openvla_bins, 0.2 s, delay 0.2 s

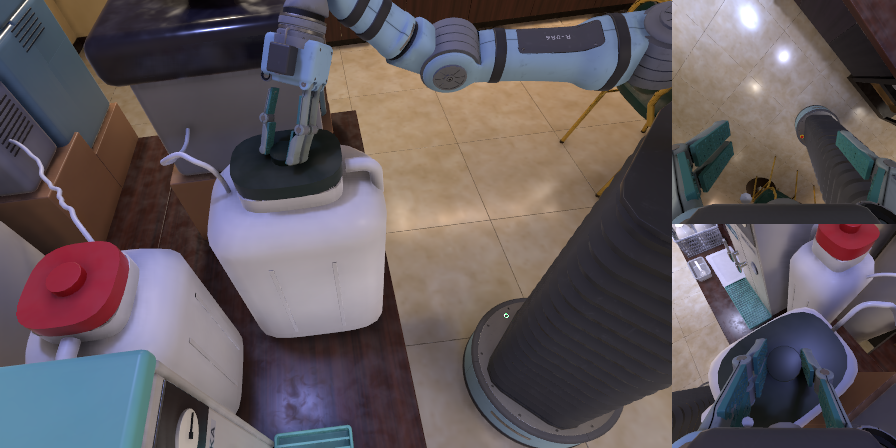R -79 -115 574, -21 91 36, -88 -33 33, 42. L 630 396 156, 8 59 80, -77 -47 43, 120. Camera 1680, -8 -59 -80

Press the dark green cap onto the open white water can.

128 128 128 128 128 128 125 128 128 128 128 128 128 255
